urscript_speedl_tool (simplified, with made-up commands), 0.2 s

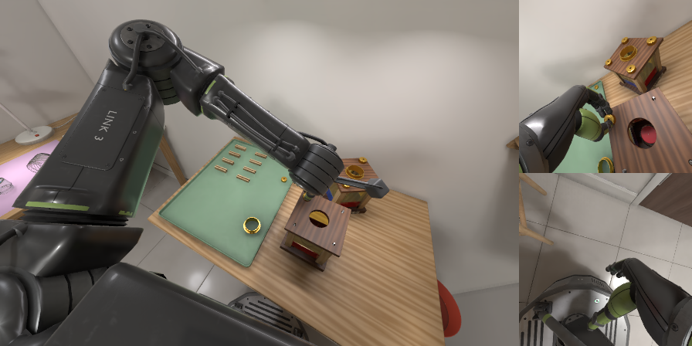R 267 980 -258, -37 77 52, 51 64 -57, 96, tips 15 -12 123, 21 106 124, 4 106 125, -13 107 122, -28 104 102. L 135 391 276, 0 100 -1, -34 -1 -94, 9, tips 13 -35 123, 24 -58 124, 6 -61 124, -10 -42 56, -22 -41 51. Base. Head 19 48. Camera 1424, 0 74 67, 100 0 0

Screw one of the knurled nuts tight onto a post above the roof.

right: speedl(in_tool([0.000, 0.000, 0.000, 0.00, 0.00, 0.00]), a=5)
right: rq_move(0)
right: set_thumb([0.000, 0.000, 0.000])
right: set_index([0.000, 0.000, 0.000])
right: set_middle([0.000, 0.000, 0.000])
right: set_ring([0.000, 0.000, 0.000])
right: set_little([0.000, 0.000, 0.000])
left: speedl(in_tool([-0.009, 0.125, 0.007, 0.00, 0.00, 0.00]), a=5)
left: rq_move(253)
left: set_thumb([0.000, 0.000, 0.000])
left: set_index([0.000, 0.000, 0.000])
left: set_middle([0.000, 0.000, 0.000])
left: set_ring([0.000, 0.000, 0.000])
left: set_little([0.000, 0.000, 0.000])
set_base([0.000, 0.000, 0.00])
set_head([0.00, 0.00])
